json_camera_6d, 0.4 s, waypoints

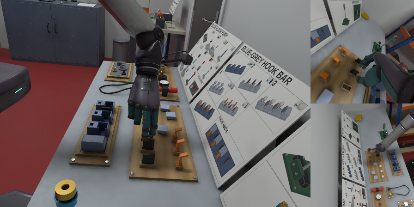R -18 65 625, -10 87 48, 1 48 -88, 29, tips 15 25 124, 24 69 126, 6 69 125, -10 41 65, -22 39 60. Camera 424, 10 -88 -47
{"arm": {"position": [-0.018, 0.065, 0.625], "rotation": [0.994, 0.085, 0.063, 0.014, 0.479, -0.878], "gripper": 0.029, "thumb": [0.015, 0.025, 0.124], "index": [0.024, 0.069, 0.126], "middle": [0.006, 0.069, 0.125], "ring": [-0.010, 0.041, 0.065], "little": [-0.022, 0.039, 0.060]}}

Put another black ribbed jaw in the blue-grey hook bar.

{"arm": {"position": [-0.013, 0.072, 0.622], "rotation": [0.995, 0.082, 0.061, 0.015, 0.473, -0.881], "gripper": 0.014, "thumb": [0.016, 0.032, 0.123], "index": [0.023, 0.063, 0.124], "middle": [0.006, 0.065, 0.124], "ring": [-0.010, 0.041, 0.065], "little": [-0.021, 0.039, 0.058]}}
